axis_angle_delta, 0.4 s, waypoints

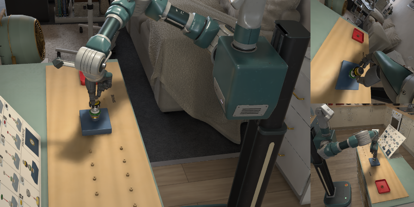R 512 -54 127, -1 1 -100, -22 -98 0, 33, tips 15 23 124, 24 70 125, 6 70 126, -10 40 66, -21 39 59. Base. Camera 504 1054 894, -14 -80 -58, -99 13 7

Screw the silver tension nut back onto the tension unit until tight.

position: 0.0 -0.1 0.0; rotation: 0.00 0.00 1.00 56.1; thumb: 0.0 0.0 0.0; index: 0.0 0.0 0.0; middle: 0.0 0.1 0.0; ring: 0.0 -0.1 -0.1; little: 0.0 0.0 0.0
base: 0.0 0.0 0.0
